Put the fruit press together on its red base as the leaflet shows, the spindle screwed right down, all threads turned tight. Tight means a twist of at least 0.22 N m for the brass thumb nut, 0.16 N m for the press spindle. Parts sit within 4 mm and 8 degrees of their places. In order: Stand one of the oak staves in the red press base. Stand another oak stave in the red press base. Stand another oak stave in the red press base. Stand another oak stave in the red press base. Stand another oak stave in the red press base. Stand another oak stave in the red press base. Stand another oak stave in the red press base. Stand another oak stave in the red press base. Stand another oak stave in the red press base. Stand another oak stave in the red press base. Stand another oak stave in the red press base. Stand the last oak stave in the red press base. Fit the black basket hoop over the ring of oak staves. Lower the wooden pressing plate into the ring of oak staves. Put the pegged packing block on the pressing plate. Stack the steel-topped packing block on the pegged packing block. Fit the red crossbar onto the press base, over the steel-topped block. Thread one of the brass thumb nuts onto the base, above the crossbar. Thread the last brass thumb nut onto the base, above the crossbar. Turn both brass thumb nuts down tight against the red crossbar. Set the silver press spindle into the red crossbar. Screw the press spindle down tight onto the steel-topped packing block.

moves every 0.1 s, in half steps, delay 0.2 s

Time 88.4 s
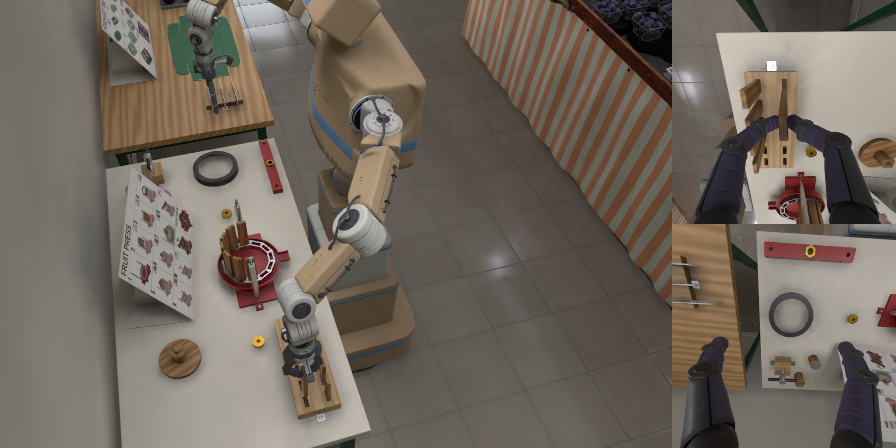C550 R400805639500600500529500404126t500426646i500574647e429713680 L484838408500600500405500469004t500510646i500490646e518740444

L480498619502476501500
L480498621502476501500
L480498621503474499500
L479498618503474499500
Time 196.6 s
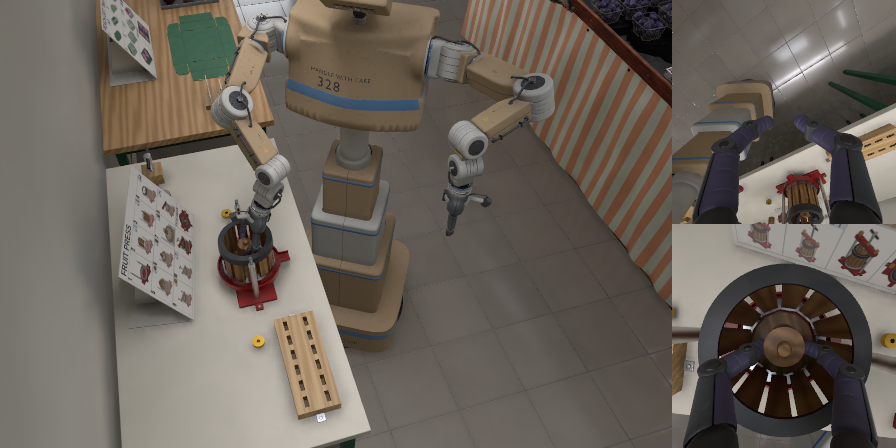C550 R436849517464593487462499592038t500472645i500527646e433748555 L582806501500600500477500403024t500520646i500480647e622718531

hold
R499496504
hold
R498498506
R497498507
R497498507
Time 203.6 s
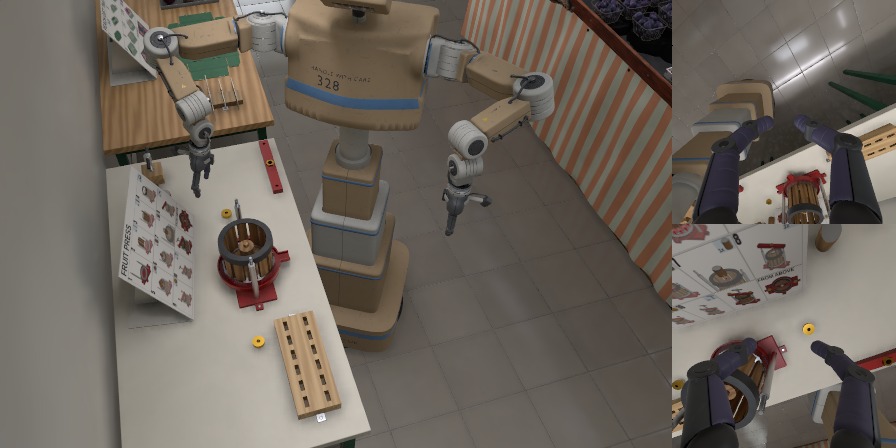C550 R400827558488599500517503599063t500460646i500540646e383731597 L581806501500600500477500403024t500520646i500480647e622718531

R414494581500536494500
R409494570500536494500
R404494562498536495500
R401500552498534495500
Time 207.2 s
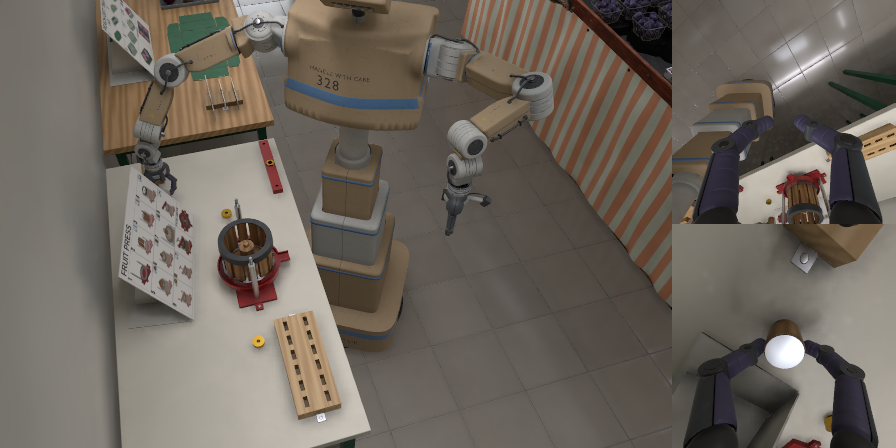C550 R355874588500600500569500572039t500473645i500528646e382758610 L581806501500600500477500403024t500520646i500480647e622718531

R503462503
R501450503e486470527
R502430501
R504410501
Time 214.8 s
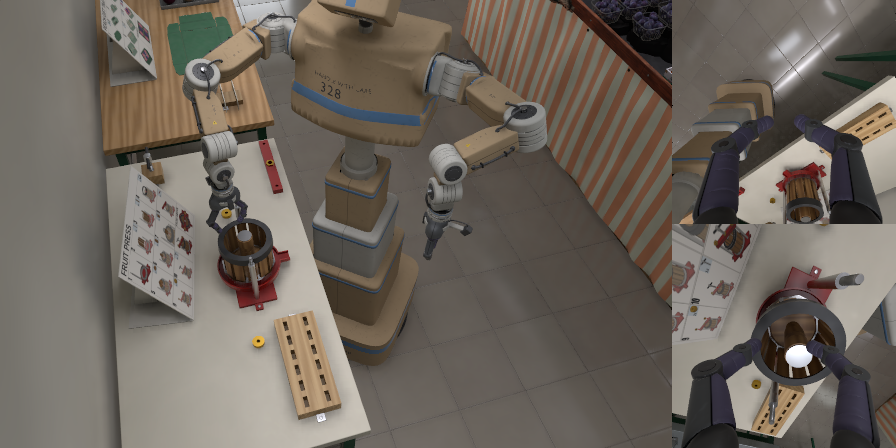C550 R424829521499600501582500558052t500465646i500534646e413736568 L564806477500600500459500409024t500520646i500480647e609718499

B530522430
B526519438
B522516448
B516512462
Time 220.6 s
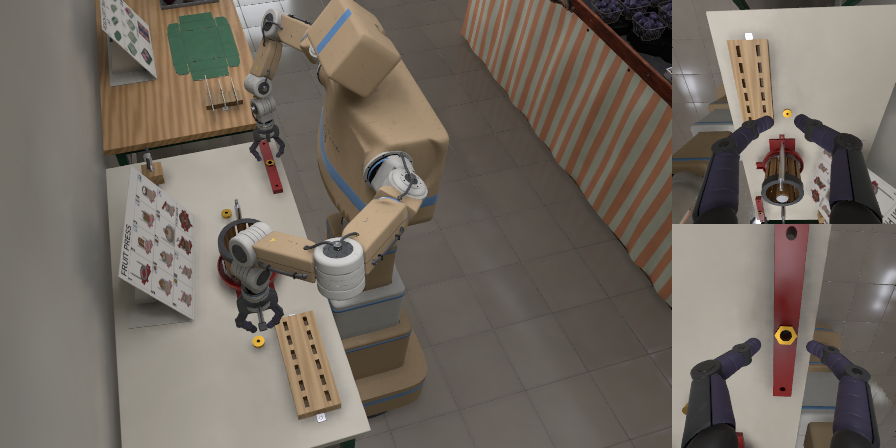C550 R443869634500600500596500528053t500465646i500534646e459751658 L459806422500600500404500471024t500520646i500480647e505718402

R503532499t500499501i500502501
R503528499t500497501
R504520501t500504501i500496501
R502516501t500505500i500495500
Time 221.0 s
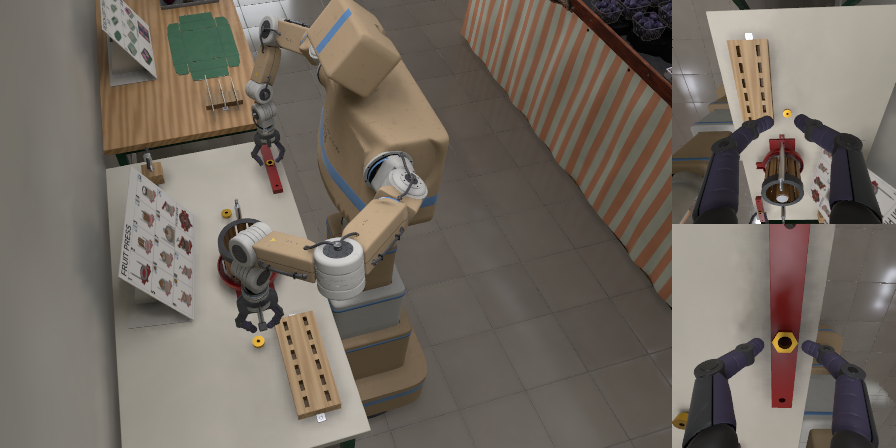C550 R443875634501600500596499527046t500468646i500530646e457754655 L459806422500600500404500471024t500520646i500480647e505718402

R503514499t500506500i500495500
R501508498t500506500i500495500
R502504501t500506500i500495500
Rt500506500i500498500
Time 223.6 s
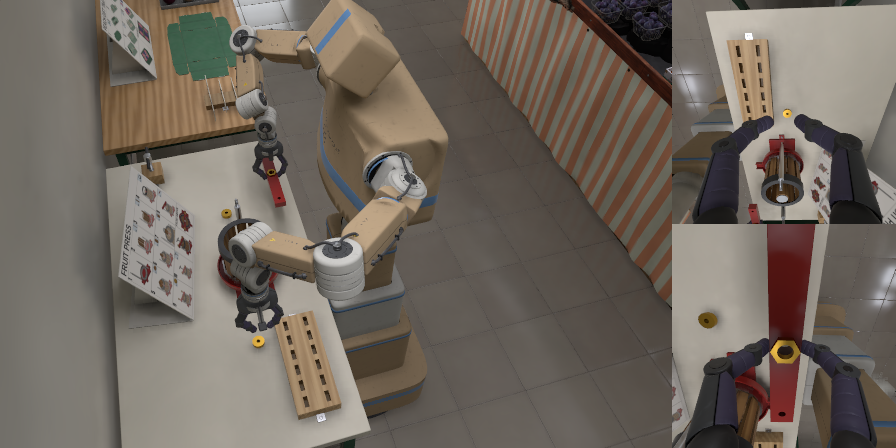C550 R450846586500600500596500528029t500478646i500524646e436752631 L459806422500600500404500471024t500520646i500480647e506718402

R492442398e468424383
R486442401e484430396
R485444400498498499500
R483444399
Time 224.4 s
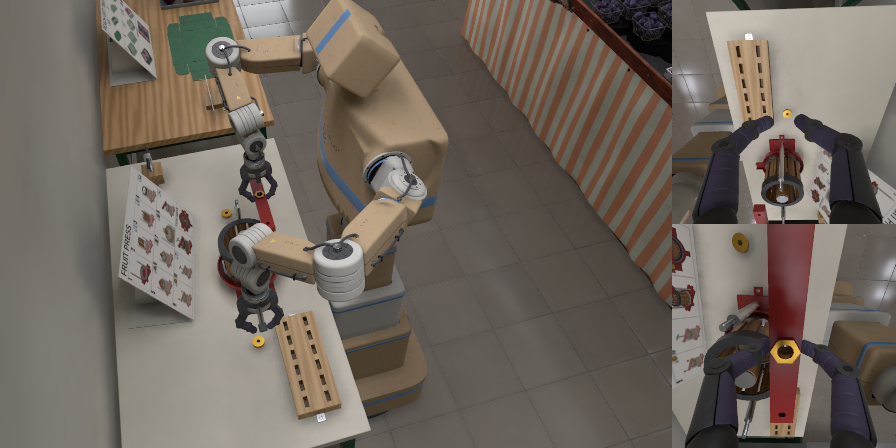C550 R445826543501600500596499528029t500478646i500524646e428732586 L459806422500600500404500471024t500520646i500480647e506718402

R494474466e511488470
R497480484e509494482
R499486497e501498496
Re500500500
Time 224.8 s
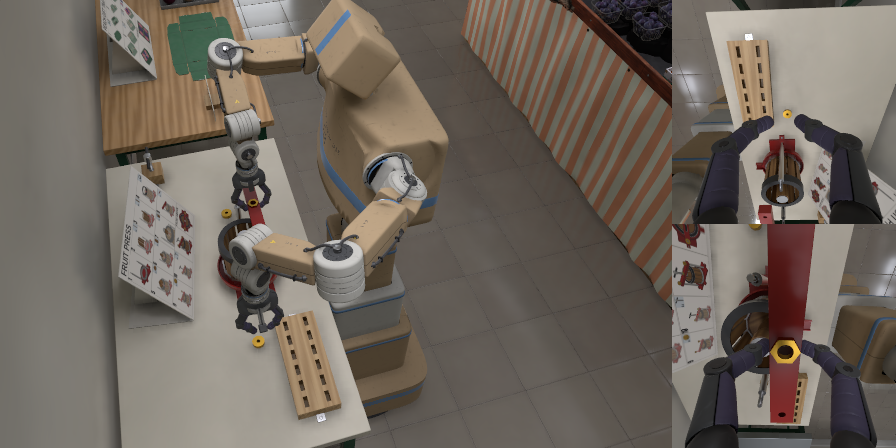C550 R443820531500600500596499528029t500478646i500524646e431727576 L459806421500600500404500471024t500520646i500480647e506718402

hold
hold
hold
R502490505
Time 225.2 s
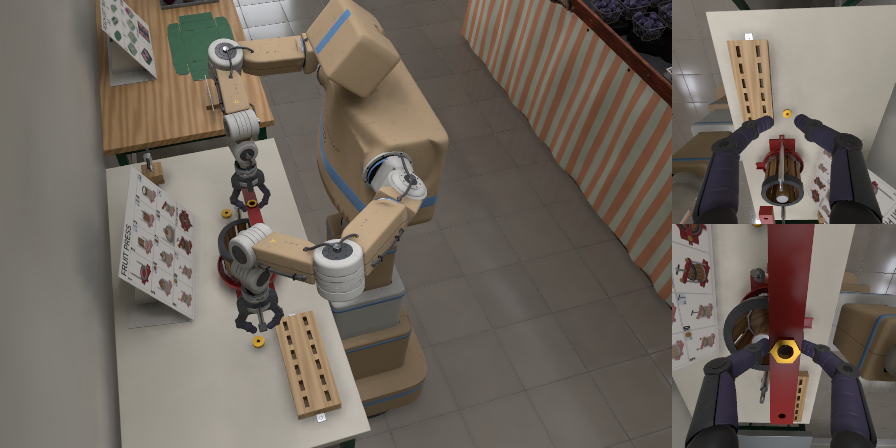C550 R442819529500600500596500528029t500478646i500524646e431727576 L459806422500600500404500471024t500520646i500480647e506718402

R502490507
hold
hold
hold
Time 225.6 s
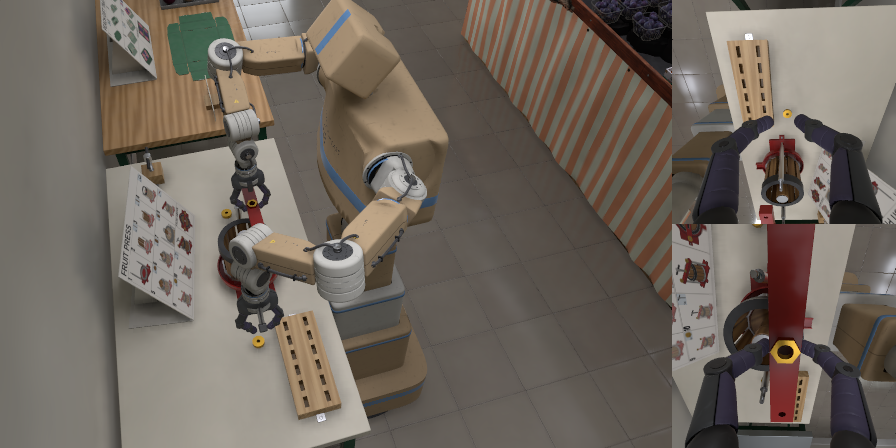C550 R442819530500600500596500528029t500478646i500524646e430727577 L459806422500600500404500471024t500520646i500480647e506718402

R494492487
R484496470 L503496503
R473500453
R471504448500502500500
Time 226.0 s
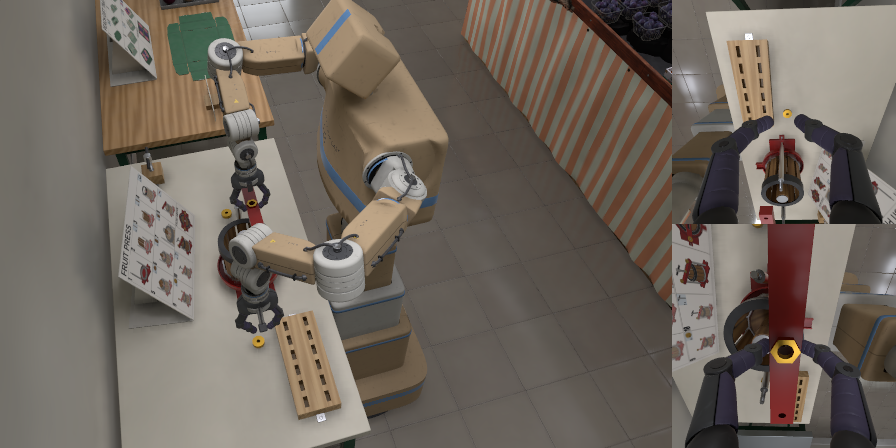C550 R442820529500600500596500528029t500478646i500524646e431727576 L459806422500600500404500471024t500520646i500480647e506718402

R478508457
R488510476
R497506492
hold
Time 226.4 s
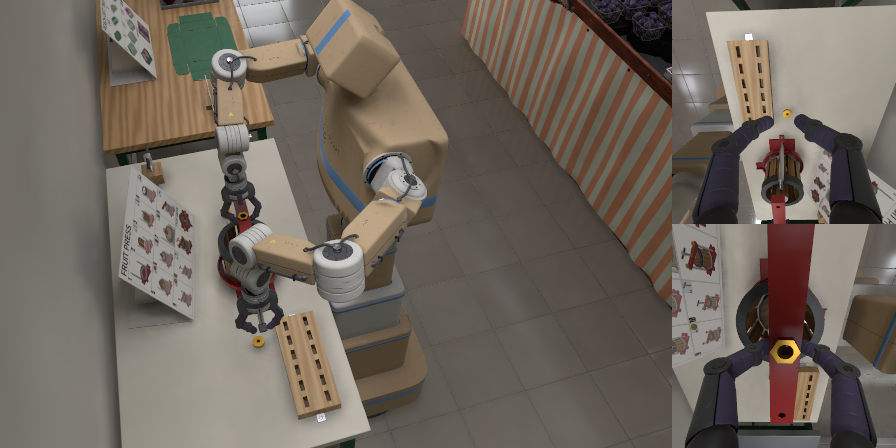C550 R436822519501600500596499528029t500478646i500524646e434729567 L459806421500600500404500471024t500520646i500480647e506718402

R503490503
hold
hold
R501490503
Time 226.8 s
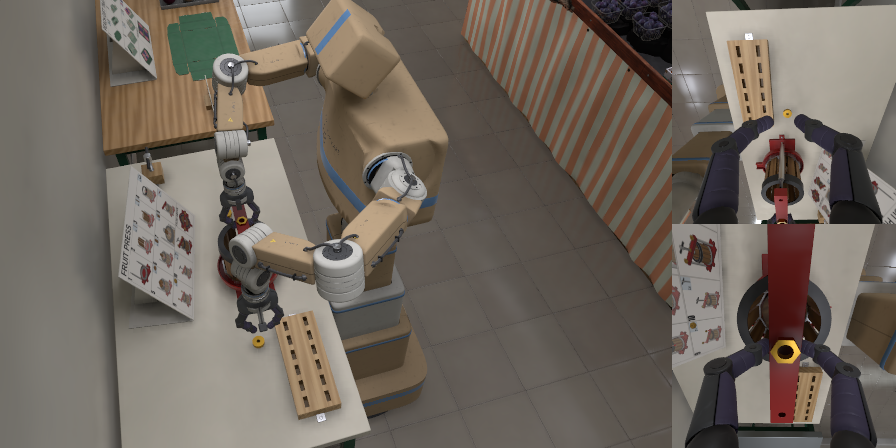C550 R435824517501600500596499528029t500478646i500524646e434731566 L459806422500600500404500471024t500520646i500480647e506717402

hold
hold
R503494503
R503498503
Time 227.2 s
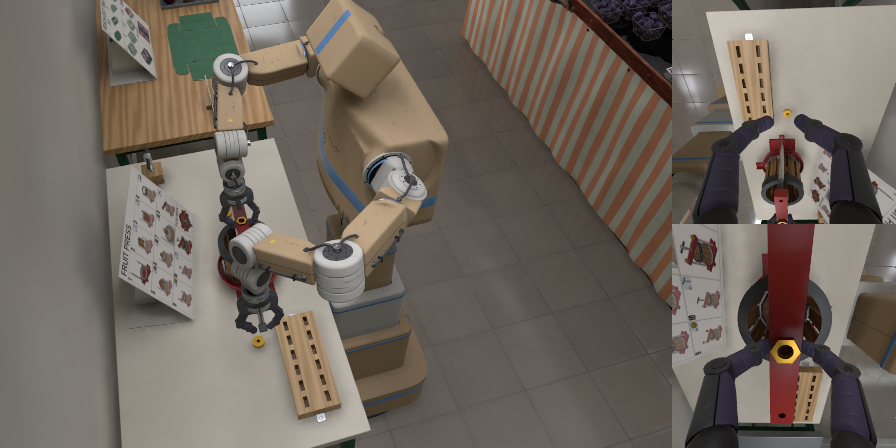C550 R435824517501600500596499528029t500478646i500524646e434731566 L459806422500600500404500471024t500520646i500480647e506718402

R501502503
R501502503
R503498503
R503494503499500502500
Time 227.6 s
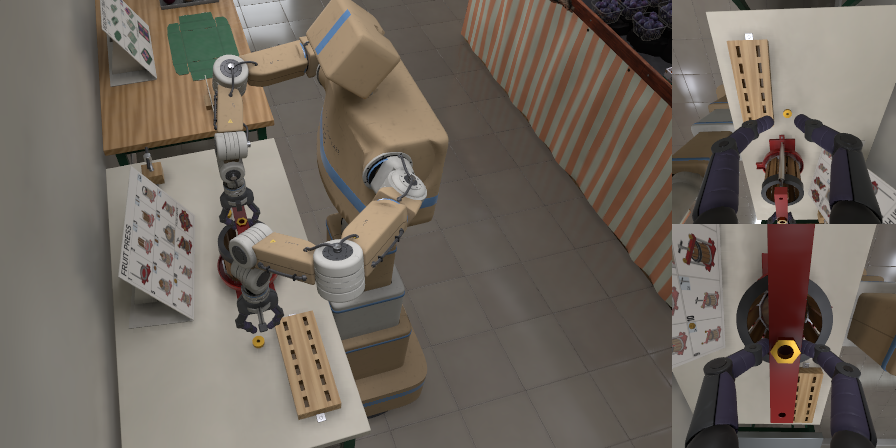C550 R435826517501600500596499528029t500478646i500524646e435732566 L459806422500600500404500471024t500520646i500480647e506718402

hold
hold
hold
R501498503
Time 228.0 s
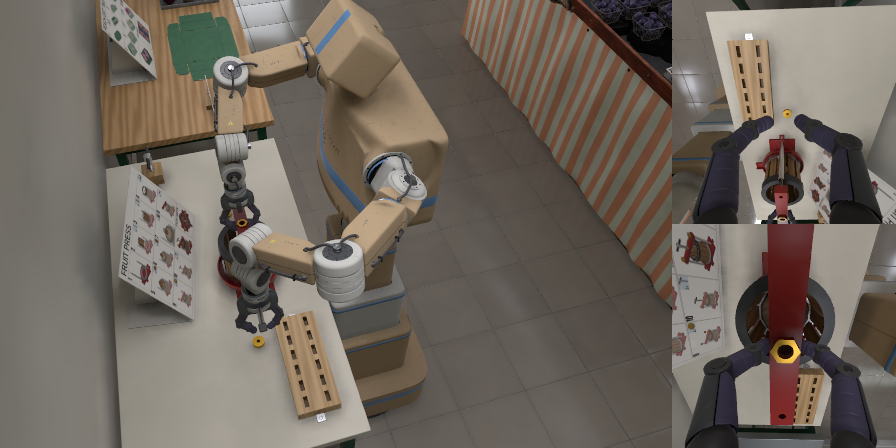C550 R435827517500600500596500528029t500478646i500524646e435733565 L459806422500600500404500471024t500520646i500480647e506718402

R501506503
R503510503
R503510503
R501510503
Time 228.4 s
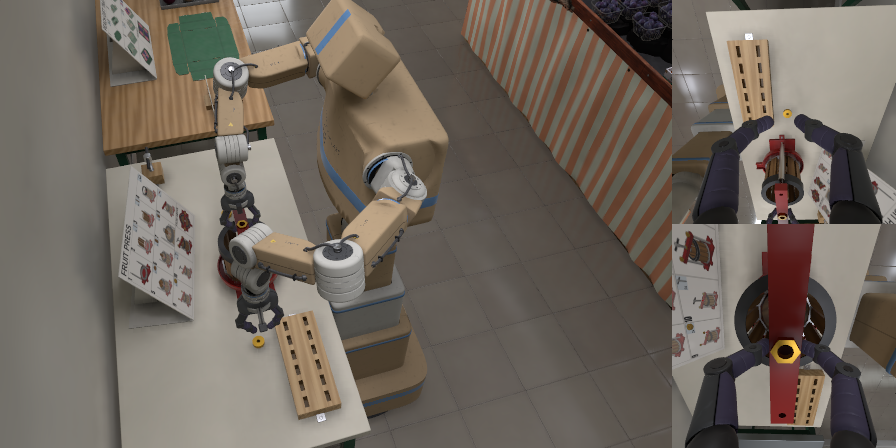C550 R435829517500600500596500528029t500478646i500524646e435734565 L459806422500600500404500471024t500520646i500480647e506718402

R501514503t500524489i500463482
R503508503t500508497i500486496
Rt500499500i500501500
Rt500497500i500503500
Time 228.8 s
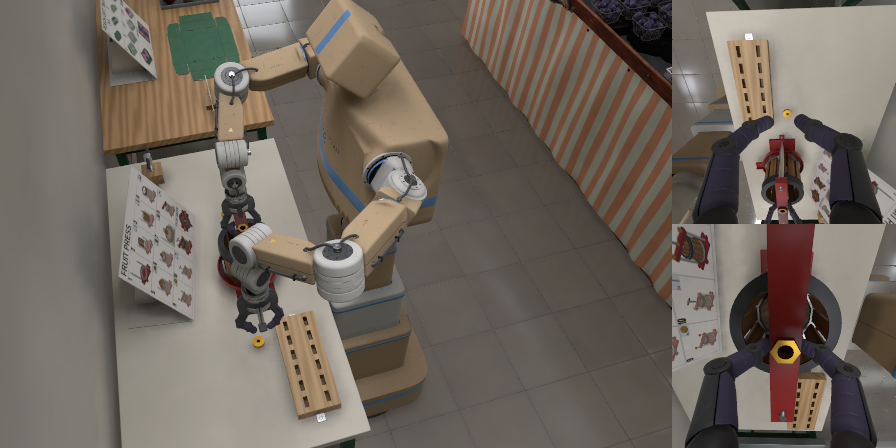C550 R435833517500600500596500528029t500478646i500524646e435737564 L459806422500600500404500471024t500520646i500480647e506717402

Rt500496500i500505500
Rt500489500i500510500
Ri500508500
Rt500494500i500505500
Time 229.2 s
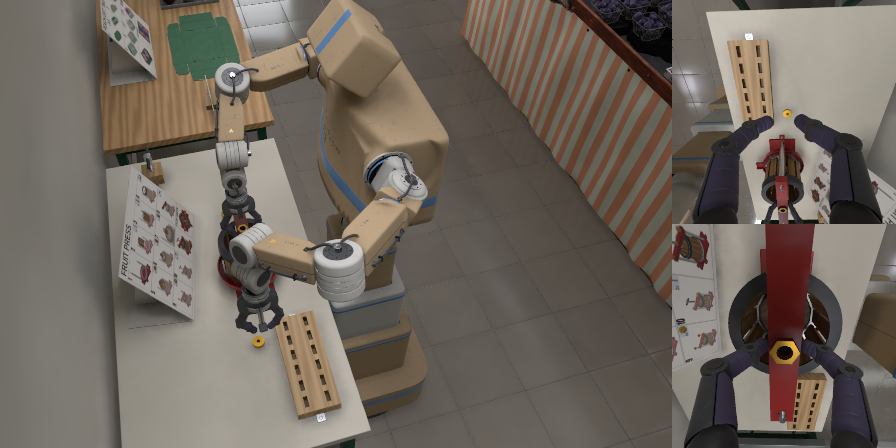C550 R435833517500600500596500528036t500474646i500527646e435737564 L459806422500600500404500471024t500520646i500480647e505718402

hold
hold
R500494504 L500498504t500506500i500494500
R500478504 L498512510500492500500t500514500i500486500
R500460506e499470504 L497528518500484500500
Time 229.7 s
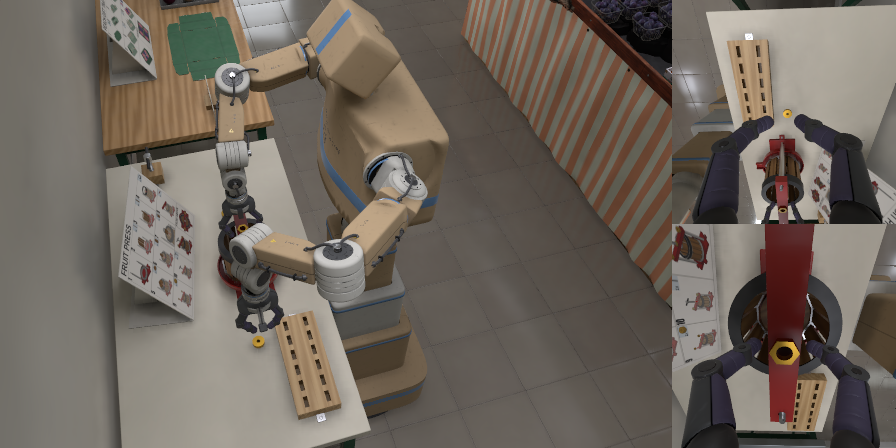C550 R435833517500600500596500528052t500465646i500534646e435737564 L459806422500600500404500471024t500520646i500480647e506718402

R494450528e491460522 L494546528500476500500
R484448554 L492562533500470500500
R475456583 L490570539500466500500
R468464601 L489572541499462502500
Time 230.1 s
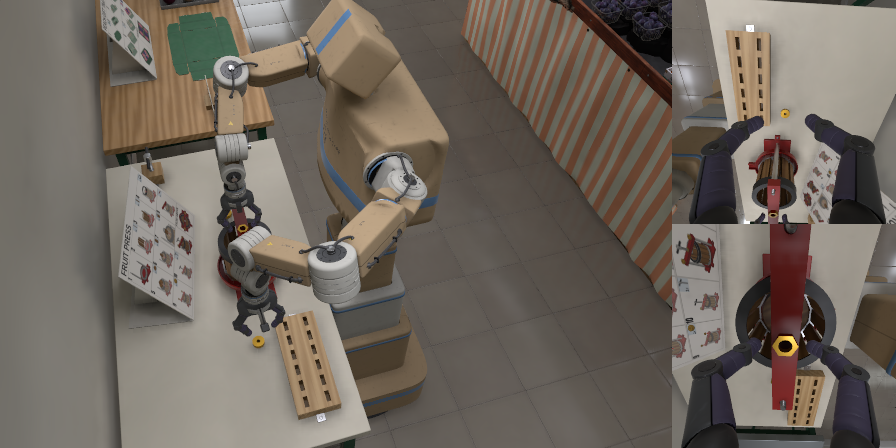C550 R434827519500600500596500528052t500465646i500534646e434732567 L458812425500600500408500461050t500534646i500467647e502721403

R465472609 L487572540499462502500
R463472608 L490574539499462502500
R465472604 L490572539499464502500
R466472607503500499500 L490574537500464500500
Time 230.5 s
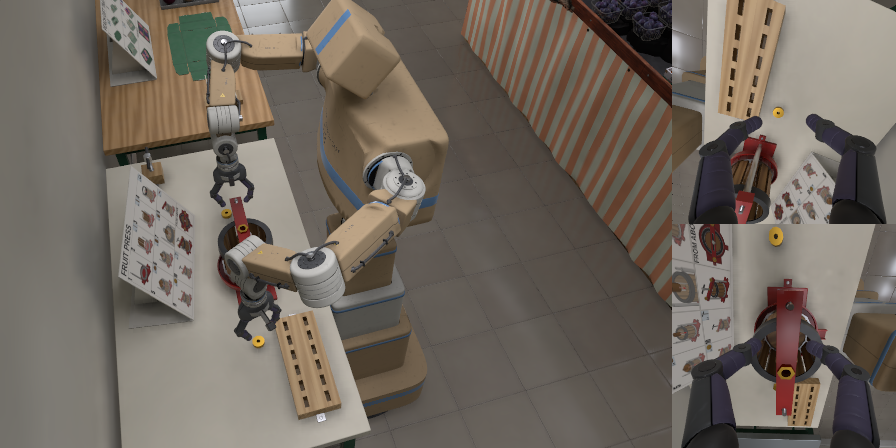C550 R427819538500600499596501527052t500465646i500534646e428725587 L455828432500600500421500438051t500534646i500466647e494731407

R466472607e511476590 L490574539500464500500
R466472607e518474588 L488574538499462502500
R467472605 L488572536499464502500
R465472602 L490572537499464502500
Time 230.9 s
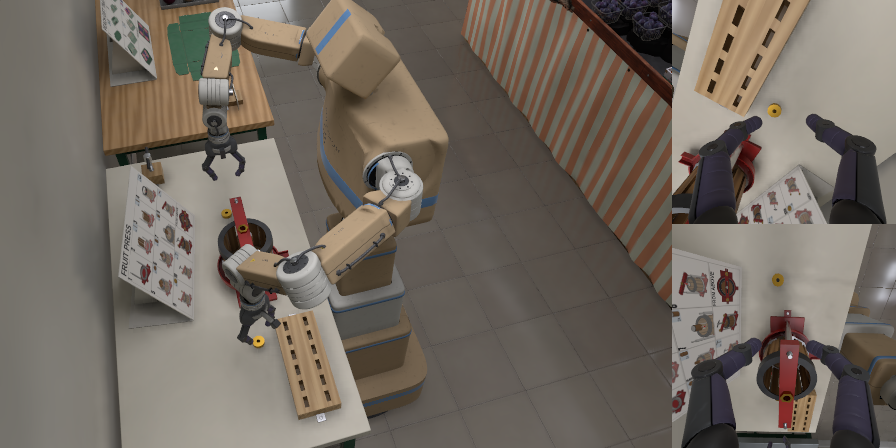C550 R420815557500600500596500528052t500465646i500534646e429721608 L453842439501600500438501422051t500534646i500466647e487743414

R468474595 L490570537499466502500
R474476580 L490562532499468502500
R482482559 L493548523501474503500
R488486538 L497532514501484503500
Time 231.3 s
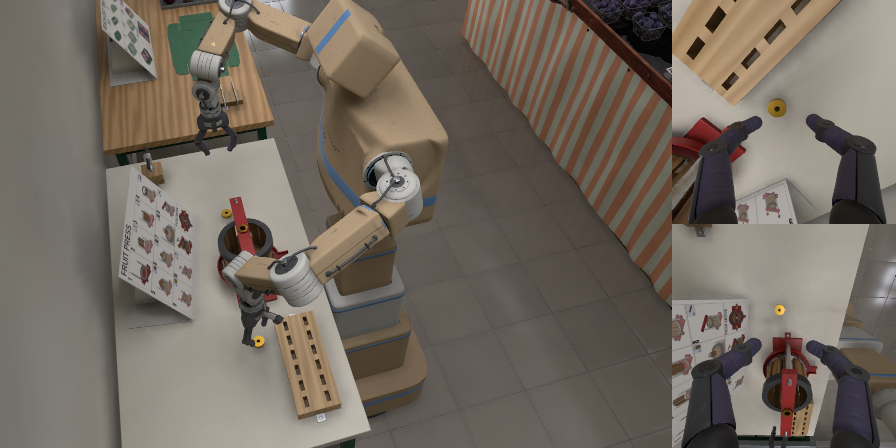C550 R412809581500600499596500528052t500465646i500534646e434718625 L449860448501600500464500407051t500534646i500466647e483756423

R497492520 L500516506499492502500e493510519
hold
hold
hold
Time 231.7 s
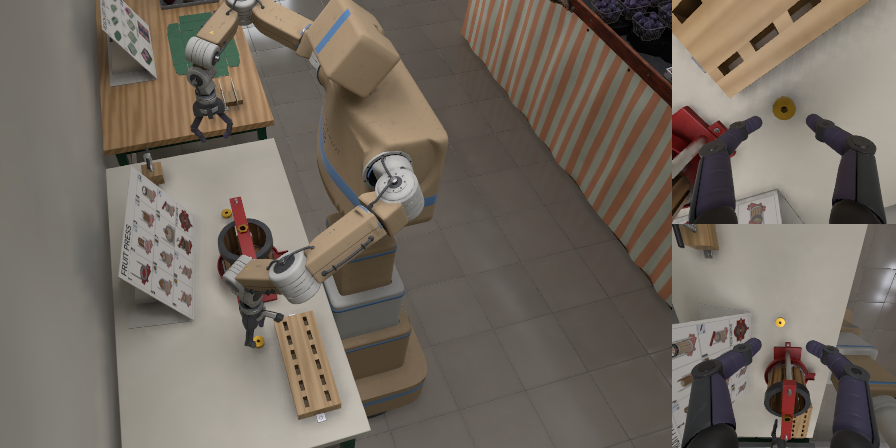C550 R408806590500600500596500528052t500465646i500534646e437717632 L448868451500600500476500403051t500534646i500466647e482762428

hold
R503496499
hold
L503496499
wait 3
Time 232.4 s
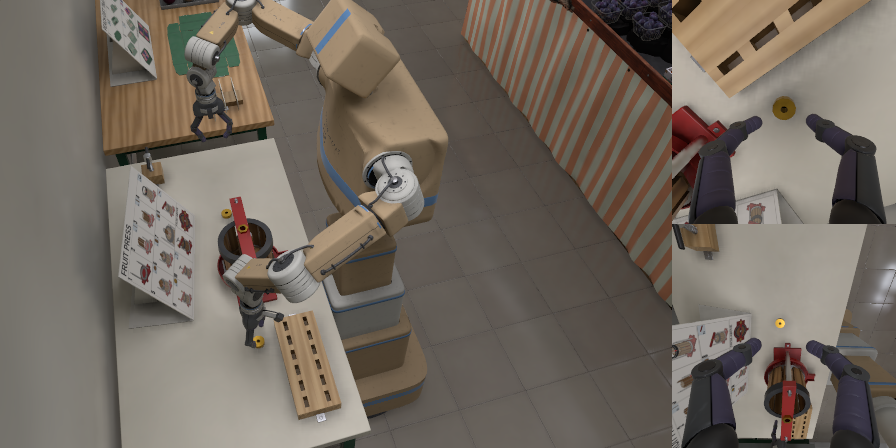C550 R408806591500600500596500528052t500465646i500534646e437717632 L448868451500600500477500403051t500534646i500466647e482762428

L503508499t500498500i500504499
L503520499t500493499i500510498
L503530499503500499500t500497500i500504500
L503532499t500501501i500498501
L503528499t500503501
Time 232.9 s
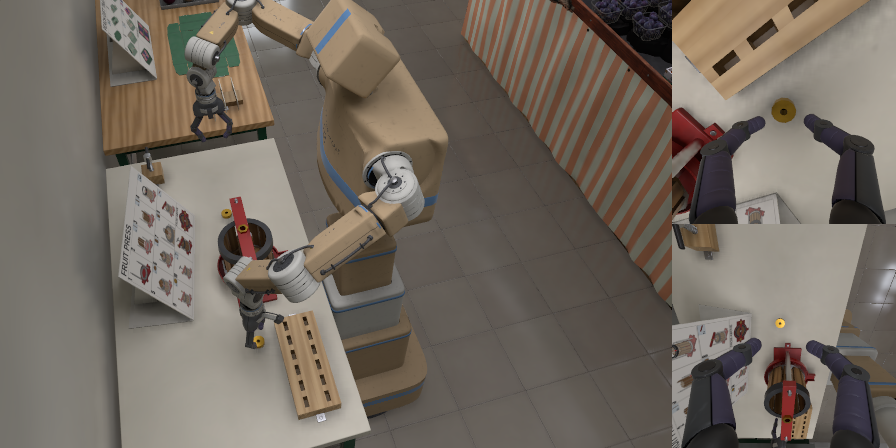C550 R408806591500600500596500528052t500465646i500534646e437717632 L448870451500600500476500403045t500532646i500470646e482763429

L504520500t500496500i500504500
L504516501i500505500
L502514501t500495500i500505500
L503508499t500495500i500505500
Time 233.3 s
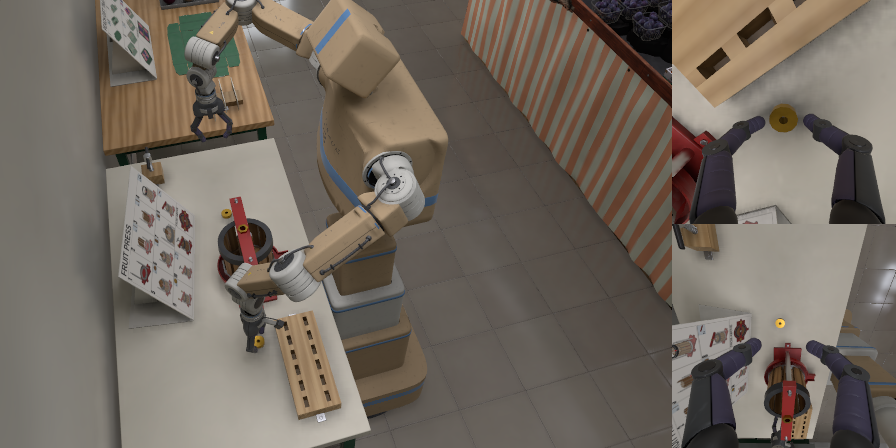C550 R408806591500600500596500528052t500465646i500534646e437717632 L448877451501600501477501403042t500530646i500471647e482767432

L504504500t500495500i500505500
Lt500495500i500505500
L503500499t500496499i500507498
Lt500488495i500519493
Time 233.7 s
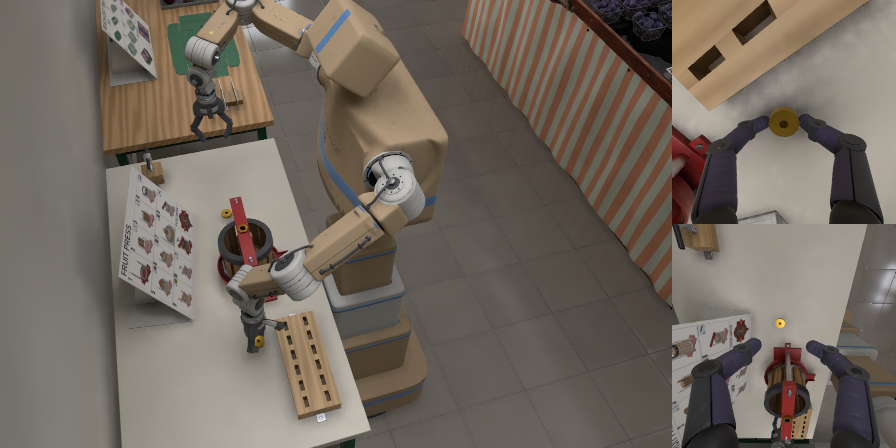C550 R408806591500600500596500528052t500465646i500534646e437717632 L448879451501600501476501403032t500525646i500476647e482769434

Lt500480492i500530487
Lt500479491i500531486
L504496500t500479492i500531486
L504486500
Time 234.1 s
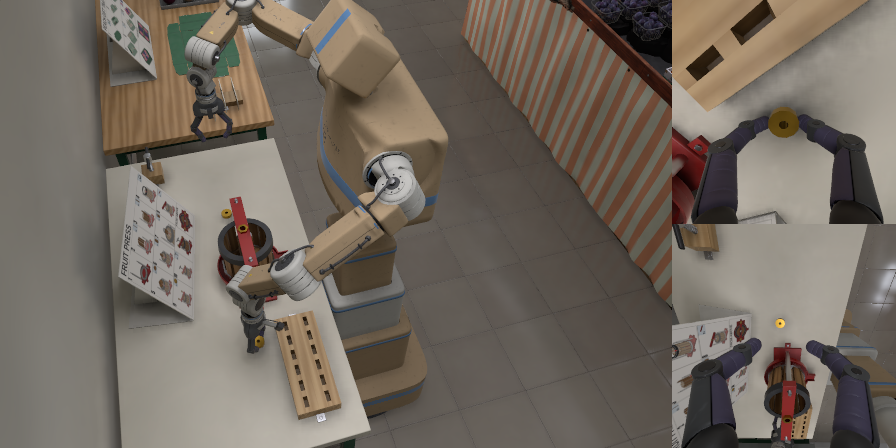C550 R408806591500600500596500528052t500465646i500534646e437717632 L448879451501600501476501403029t500523645i500477646e482769434

L503476499
L501464498
L502452501500498500500
L501434509500490500500
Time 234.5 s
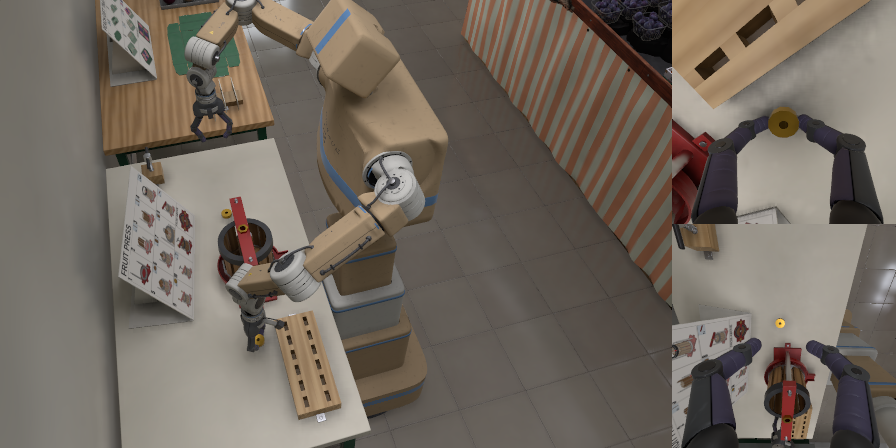C550 R408806591500600500596500528052t500465646i500534646e437717632 L448877451500600501476501403029t500523645i500477646e482768433

L500420517500480500500
L501416526500470500500
L499412532500464500500e488456493
L499412532500462500500e485456499
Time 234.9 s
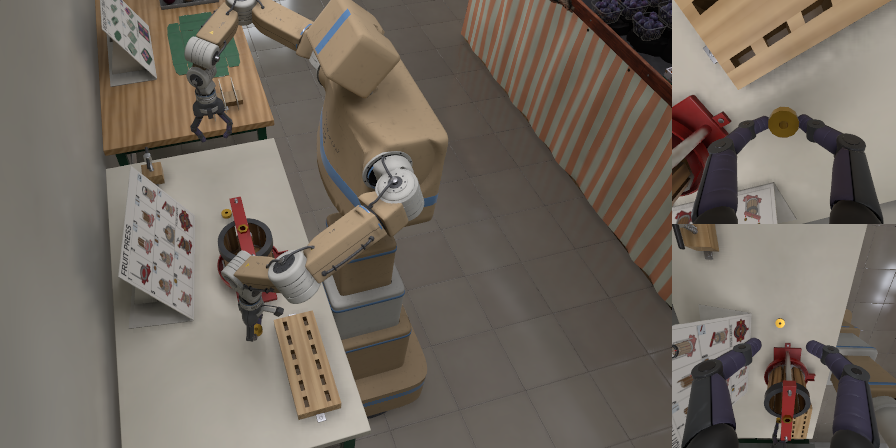C550 R408806590500600500596500528052t500465646i500534646e437717632 L448863454500600500486500401029t500523645i500477646e482761427

L498410533501462498500
L500412534501462498500e481452510
L498412533501462498500e477436517
L501414532501462498500e478420519
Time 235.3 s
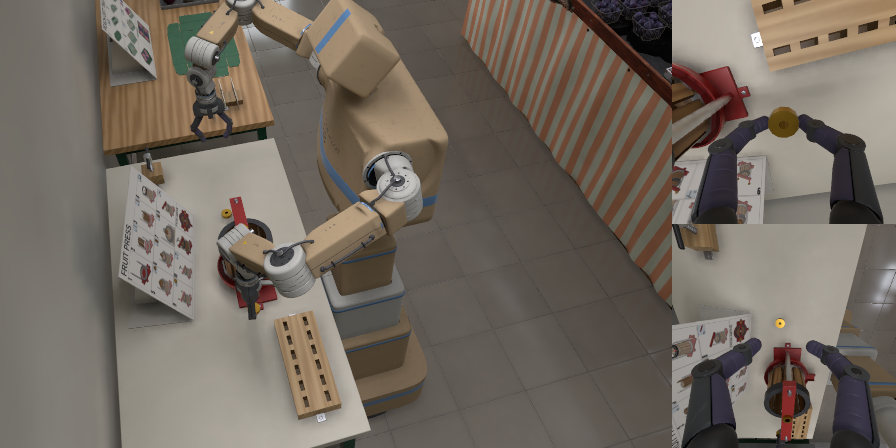C550 R408806591500600500596500528052t500465646i500534646e437717632 L447845460500600500513500401029t500523645i500477646e480752425

L500414534500460500500e478414524
L500422540500460500500e481420533
L499436547501462498500e482438542
L496456561501462498500e479460556
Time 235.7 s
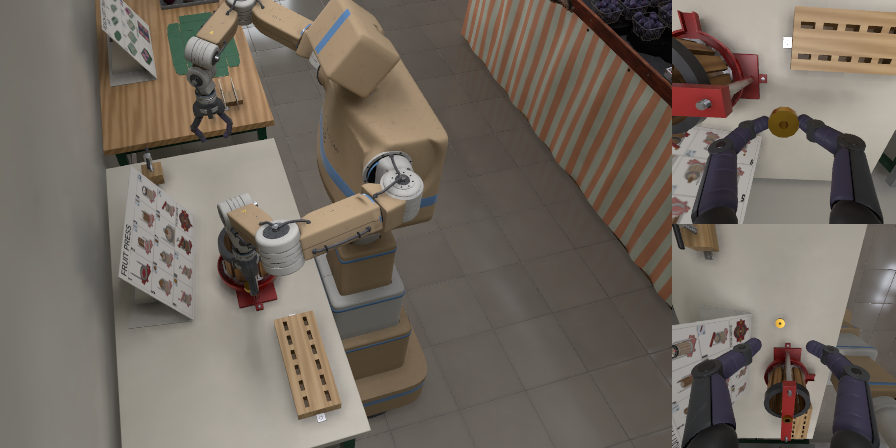C550 R408806591500600500596500528052t500465646i500534646e437717631 L446829467499600500537501407029t500523645i500477646e476736429

L494474573501462498500e477478566
L494486579500464500500e477488572
L496496573500468500500
L499512547500480500500
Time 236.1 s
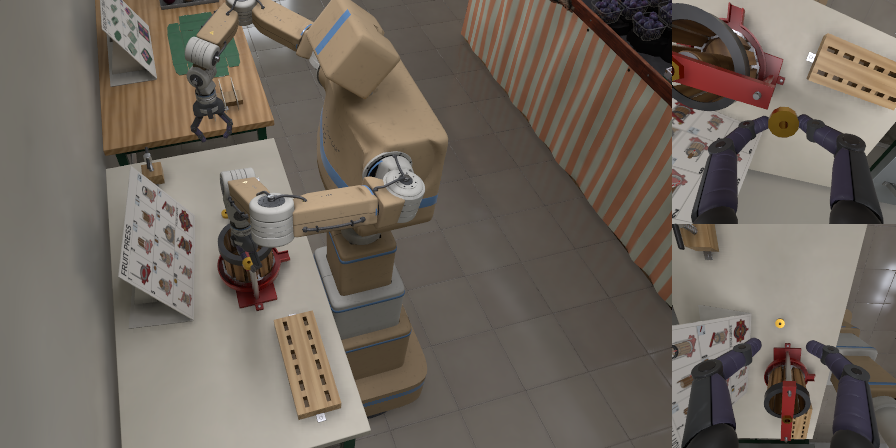C550 R408806591500600500596500528052t500465646i500534646e437717632 L444820481500600500563500422029t500523645i500477646e472727439

L501522520502490501500
L501516503
L503506497
hold
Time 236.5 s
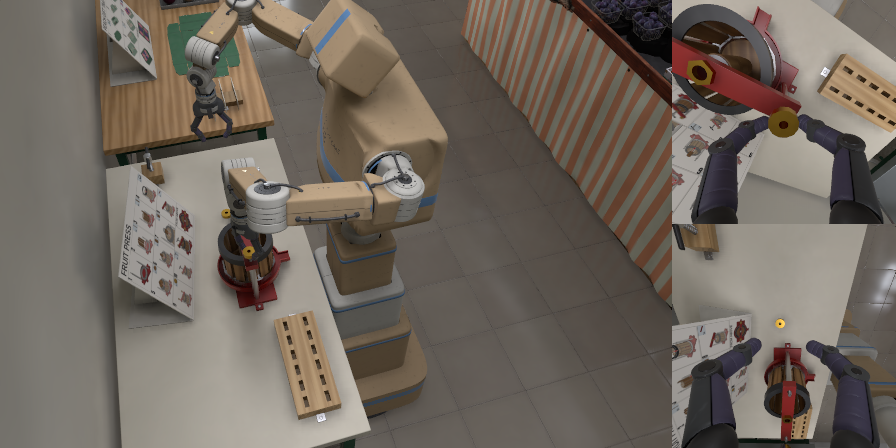C550 R408806591500600500596500528052t500465646i500534646e437717631 L443823490500600500573500431029t500523645i500477646e469729449

hold
hold
L504500500
L505504498
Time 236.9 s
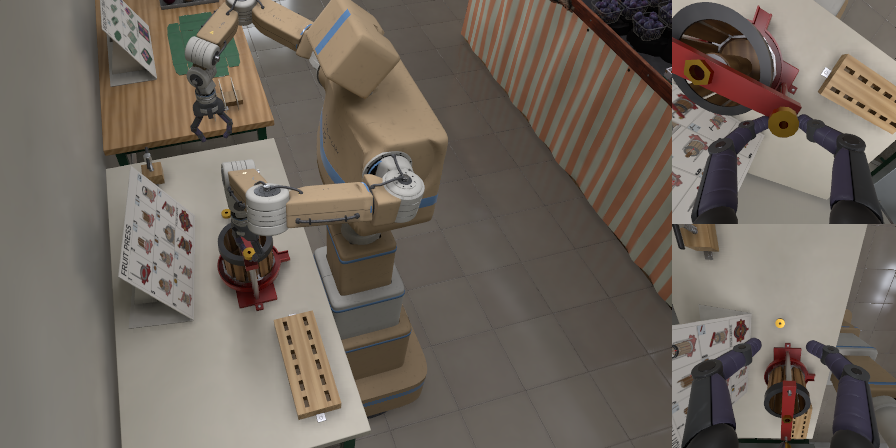C550 R408806591500600500596500528052t500465646i500534646e437717631 L443823490500600500573500431029t500523645i500477646e469730448

L505510498
L504510500
L504510500
L503506499
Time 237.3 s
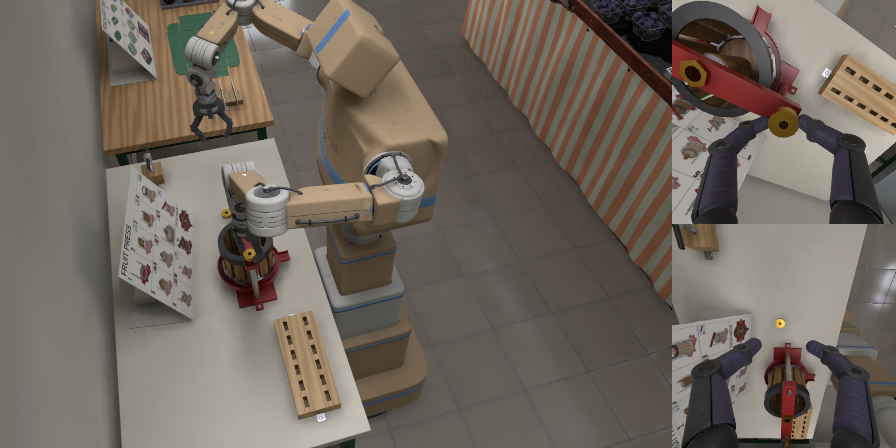C550 R408806591500600500596500528052t500465646i500534646e437717631 L444825490500600500573500431029t500523645i500477646e468731448

hold
hold
R504514495500492500500
R504532489500482500500
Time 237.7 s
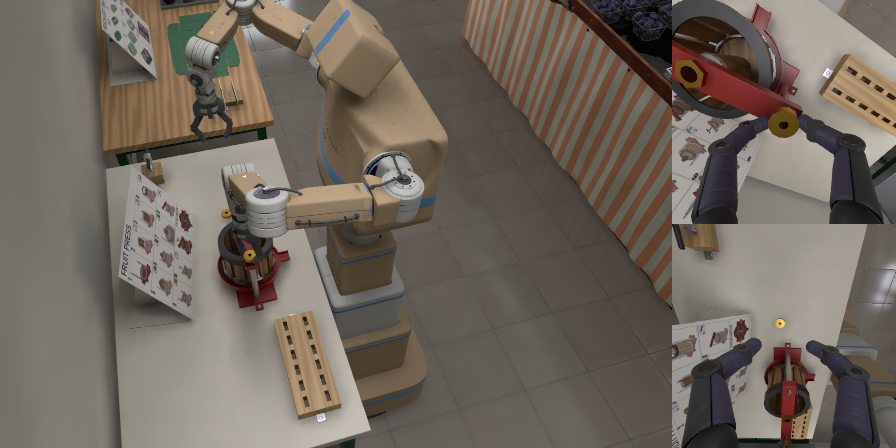C550 R408806591500600500596500528052t500465646i500534646e437717631 L444826490500600500573500431029t500523645i500477646e468732449

R504552484500474500500
R503562480499468502500
R505568481499466502500e481528471
R505570481500464500500e479532464
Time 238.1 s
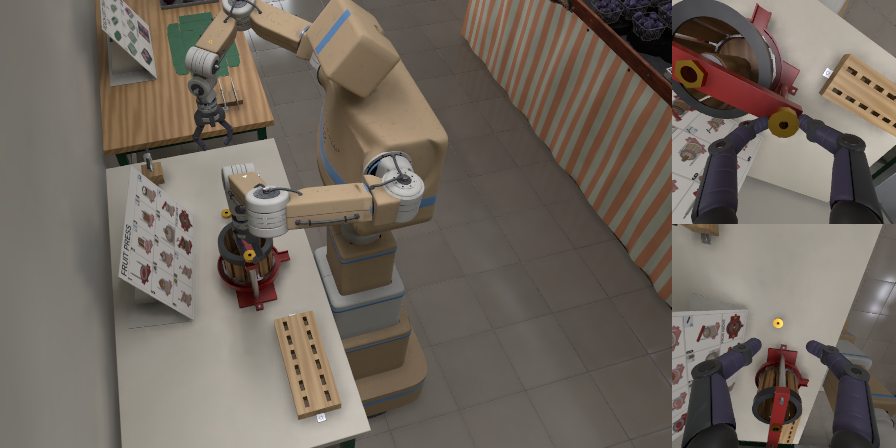C550 R408815588501600500591499541052t500465646i500534646e435720629 L444826490500600500573500431029t500523645i500477646e468732449

R505570481500464500500
R504572478499462502500
R506572479499462502500e487560473
R505570481499464502500
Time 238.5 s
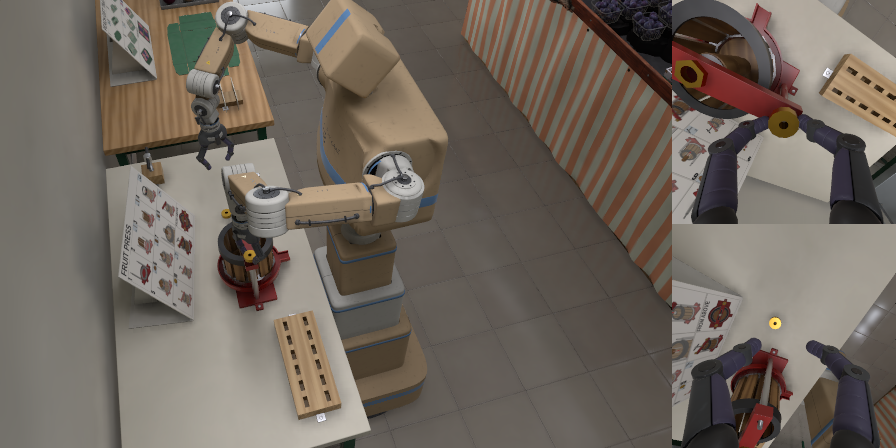C550 R409828585501600501580499560052t500465646i500534646e431727623 L444826490500600500573500431029t500523645i500477646e468732449

R505572481499464502500e495560474
R503570480499464502500e495558468
R505572481499464502500
R503570480497464501500
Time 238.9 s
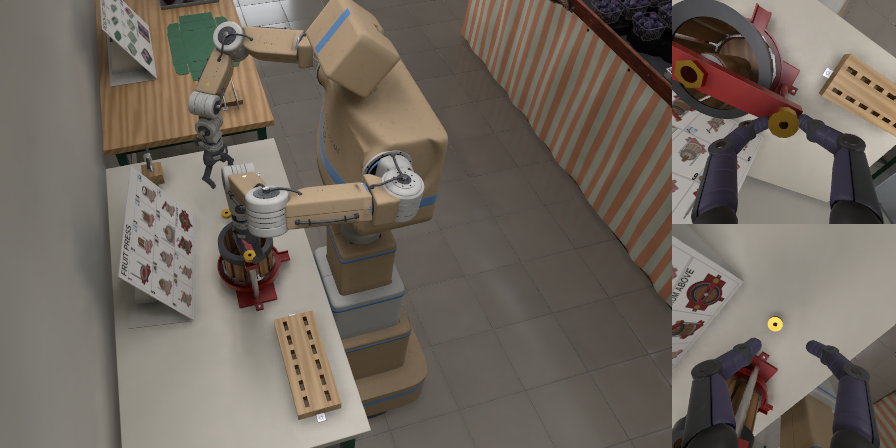C550 R409846580501600501558499582052t500465646i500534646e429739618 L444826490500600500573500431029t500523645i500477646e468732449

R504570478497464501500e503560463
R505562481499466502500e505556464
R506550485499474502500e506542468
R504534489499482502500e505532476
